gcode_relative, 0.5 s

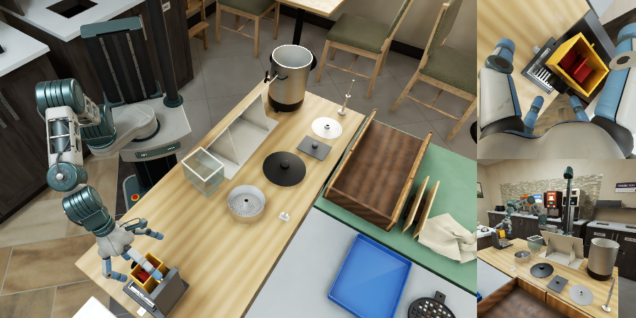R 629 -102 936, 33 23 -92, 58 -82 0, 133, tips 0 -100 154, 122 0 140, 0 52 158, -52 0 157. Base. Camera 1052 59 1862, -58 22 -78, 34 94 1

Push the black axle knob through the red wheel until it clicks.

G91 G1 X0.0 Y0.0 Z0.0 A0.0 B0.0 C0.0 S111.0
M100 (thumb) 0.0 20.2 5.8
M100 (middle) 0.0 -7.0 2.0
M100 (ring) 6.6 0.0 2.1
